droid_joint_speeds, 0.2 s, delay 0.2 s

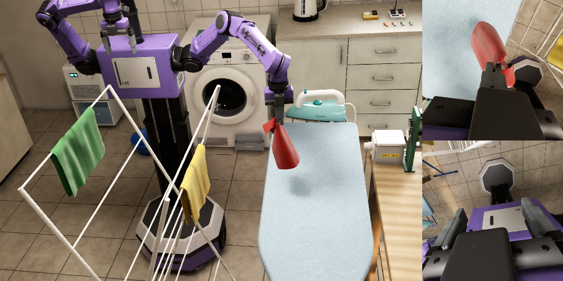R joints 157 13 81 88 18 -124 119, 284 31 1384, 0 0 -100, 0 -100 0, 94. L joints 157 40 -22 64 3 -87 -2, 466 639 1178, 9 1 -100, 12 -99 0, 2. Torso joints 830. Camera 1804 747 2028, -80 -22 -56, -18 98 -12

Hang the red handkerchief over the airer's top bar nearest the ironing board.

[0.00, 0.00, 0.00, 0.00, 0.00, 0.00, 0.00, 0.00, 0.11, -0.24, 0.21, -0.13, 0.26, -0.30, 0.14, 1.00, 0.000]
